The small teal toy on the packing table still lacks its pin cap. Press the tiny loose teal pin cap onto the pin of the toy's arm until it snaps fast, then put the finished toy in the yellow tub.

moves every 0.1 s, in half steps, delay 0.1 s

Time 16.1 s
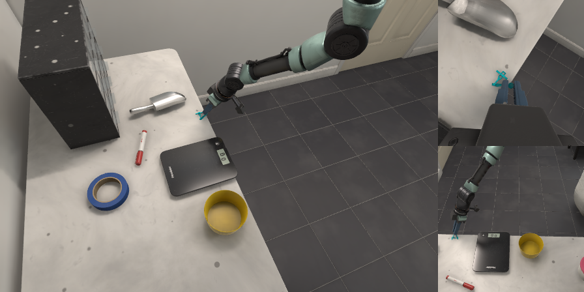C555 R498677415467590528566500575010e570569373

R500502500
R500504500
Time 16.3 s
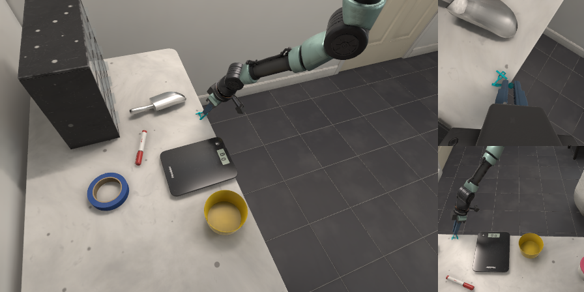C555 R498677415467590528566500575010e570569373

hold
R500504500
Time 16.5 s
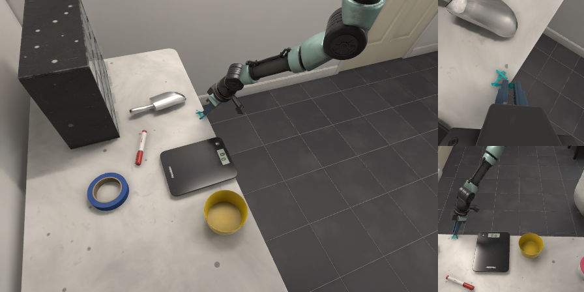C555 R498678415467590528566500575010e570569373

R500504500
R500504500
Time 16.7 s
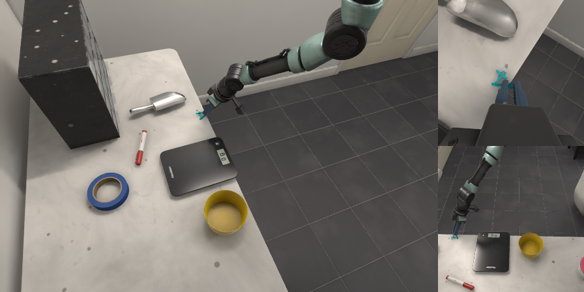C555 R498678415467590528566500575010e569569373

R500506500
R500506500
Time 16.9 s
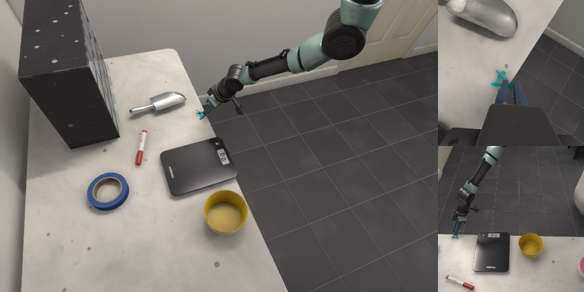C555 R498679415467590528566500575010e569569372

R500506500
R500508500500500500500
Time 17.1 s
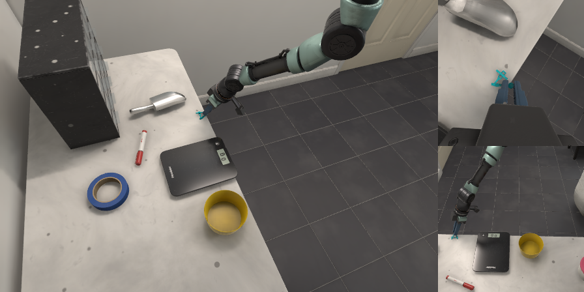C555 R498679415467590529566500575010e568569372

hold
hold
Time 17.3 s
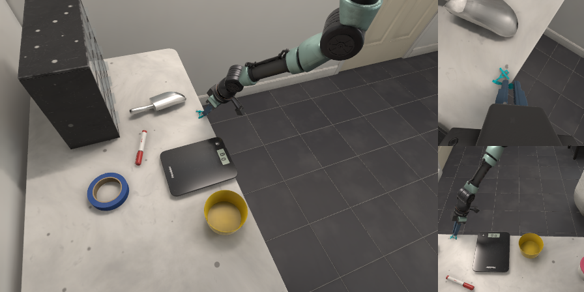C555 R498679415466590529566501575010e568569372

R499486497
R493464491501496498500
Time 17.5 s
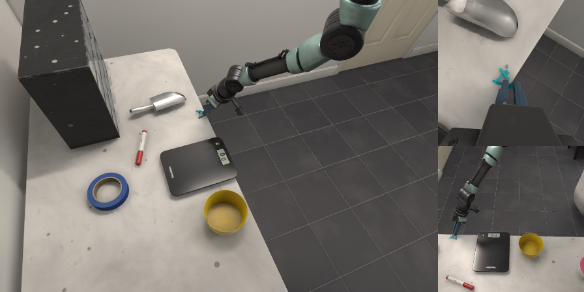C555 R498679415466590529566501575009e568569372

R489442474500486500500
R491432453500476500500
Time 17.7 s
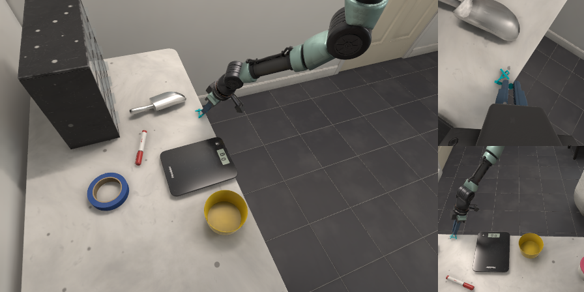C555 R497674413466590528564500577009e571569373

R493434437499468502500
R496442431499464502500
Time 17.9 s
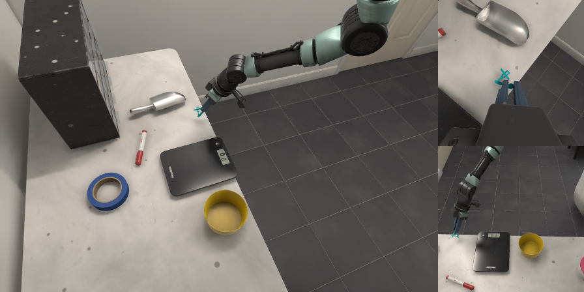C555 R496666407463590525555500583009e578568374

R500450431500462500500
R503456430500462500500
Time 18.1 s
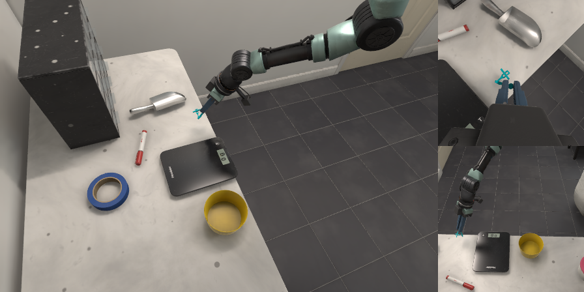C555 R496660400460590519544500590009e585566376

R504464431499462502500e532480532
R506470431497464501500
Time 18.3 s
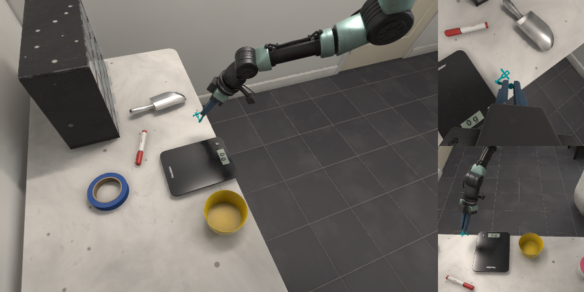C555 R497655392457590513530500595009e589564379

R508476432498464499500
R510480433500462500500
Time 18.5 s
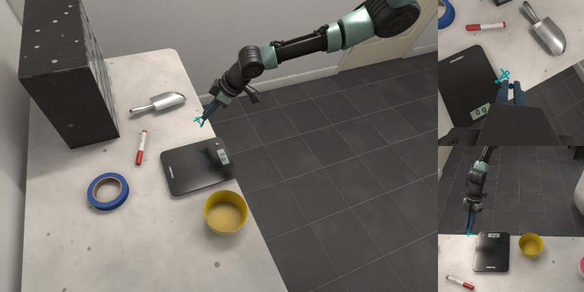C555 R497652385456590507517501599009e592561382

R512484434500462500500
R514486432500464500500
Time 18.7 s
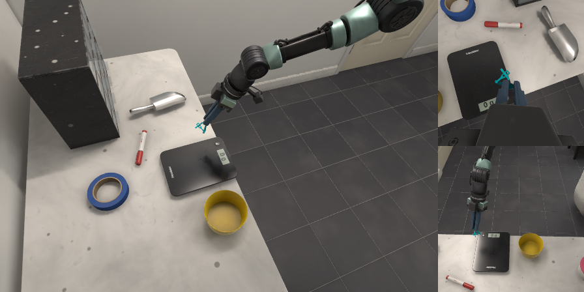C555 R499650377455590501502500600009e594560385

R515492431500464500500
R515494431499464502500
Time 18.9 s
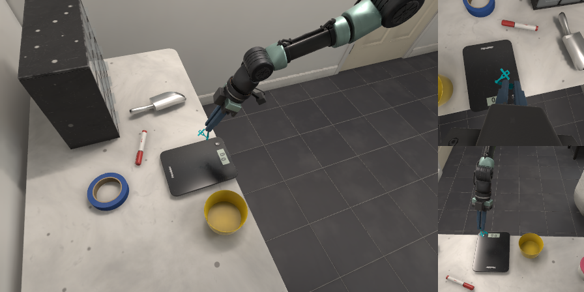C555 R500649370456590495489500599009e595559388

R517496431499464502500
R519498432500464500500e486496529
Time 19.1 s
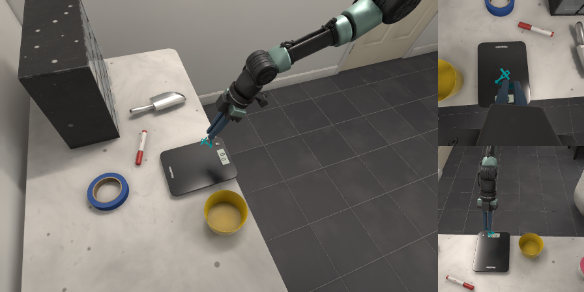C555 R502648362456589489475500597009e594558390

R520502428500462500500
R519504426500462500500
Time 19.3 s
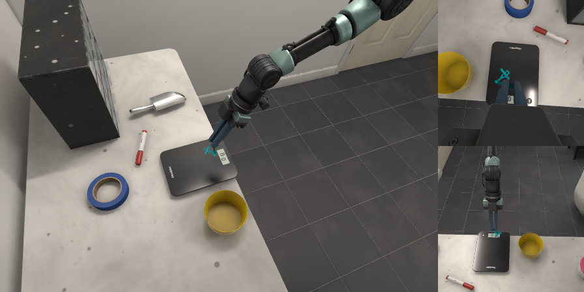C555 R504648355458589483462500592009e593558393

R519506421498464499500
R521508416498464499500
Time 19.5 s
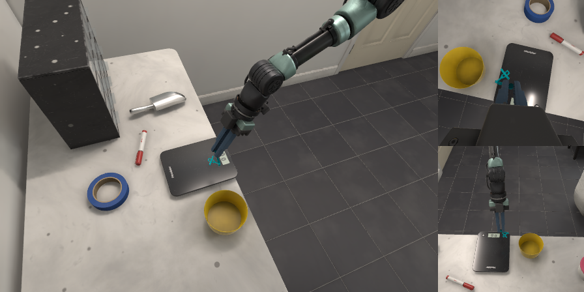C555 R507649346461589477449500586009e591558395

R521512411500464500500
R520516409500466500500
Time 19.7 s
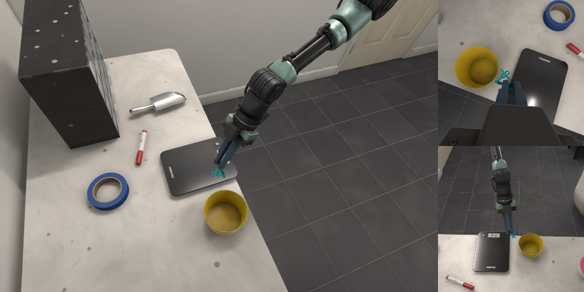C555 R509650337465589471438500578009e587559395

R518520414500476500500
R513520425500486500500
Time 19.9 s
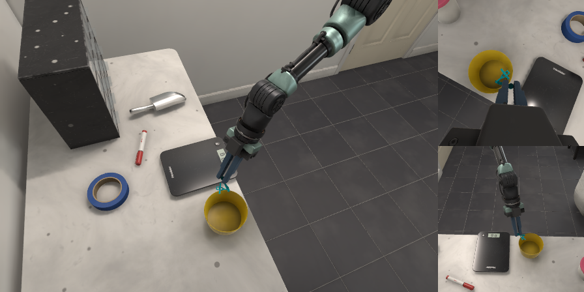C555 R511652327468589468429500570009e584562393

R508516443
R506514459
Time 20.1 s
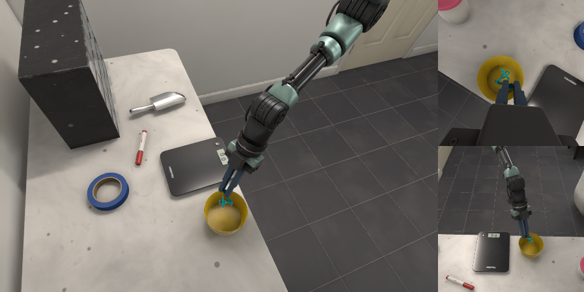C555 R512654319469589467426500567009e581564389

R505508478
hold
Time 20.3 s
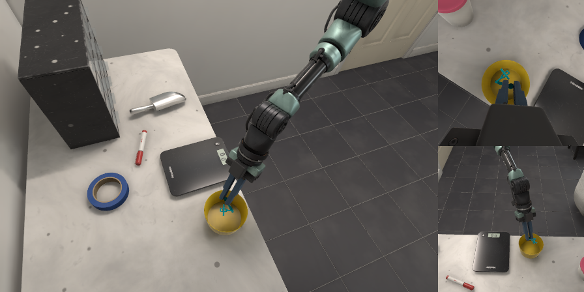C555 R513655315469589466426500567009e579565386

hold
hold
hold
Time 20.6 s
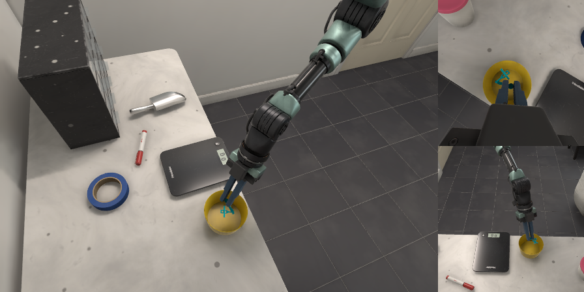C555 R513655315469589466426500567009e579565386

R498520495493500495500
R498540488487500490500
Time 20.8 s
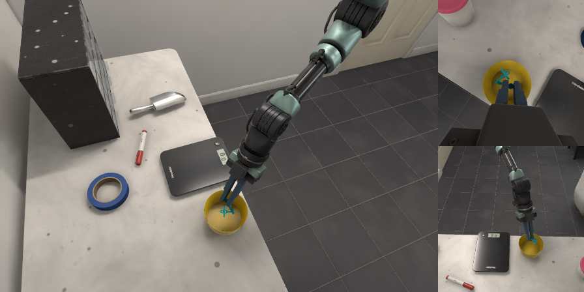C555 R513656315470589466426501567009e579565386

R501552487480498485500
R502556490477500482500
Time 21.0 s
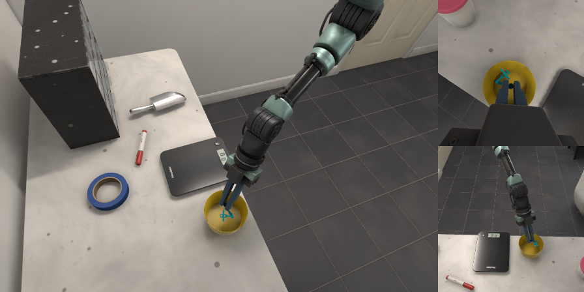C555 R513661313474588460426508567009e577566385

R500552494482502486500
R499546497489500491500
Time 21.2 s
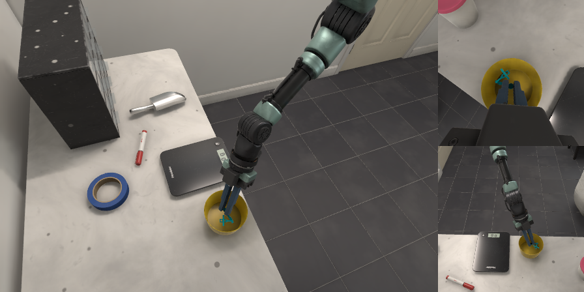C555 R513667313480586453427519566009e572567383

R500538500
R503528499498500499500
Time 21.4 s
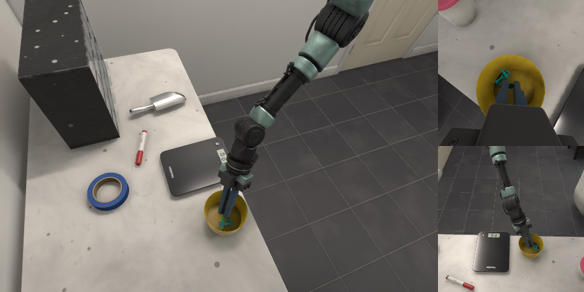C555 R513672312482585450428523565009e569568381

R502520501
R500516500500500500511
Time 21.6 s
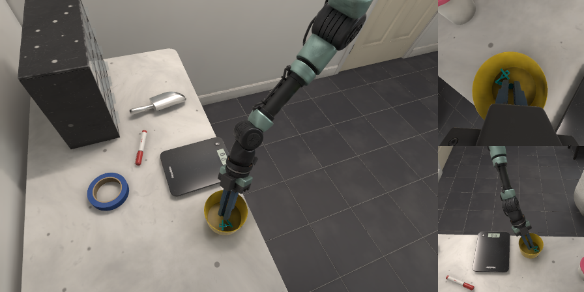C555 R513675312482585450428523565009e567569379

hold
R500502500
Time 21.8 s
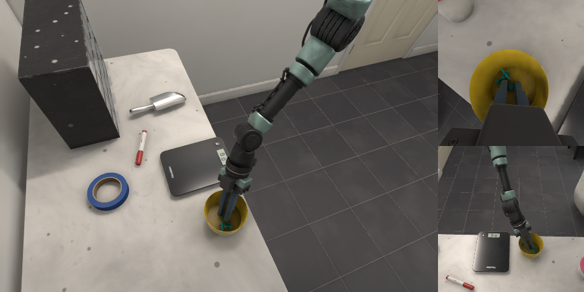C555 R513676312482585450428523565020e566569378

hold
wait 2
R502480501e507496520
